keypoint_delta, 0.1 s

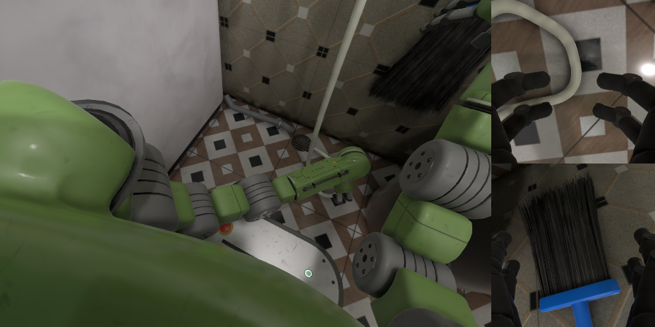R 460 260 422, 24 84 49, -72 -19 67, 126, tips 18 -74 147, 18 74 147, -18 74 147, -18 -74 147. L 364 761 269, 22 98 3, 14 0 -99, 44, tips 18 30 130, 18 -30 131, -18 -30 131, -18 30 131. Camera 847, 0 89 45, 100 0 0

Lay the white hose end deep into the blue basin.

R500500500 L517527499480504503478503493t500500500i500500499m500500499r500501499
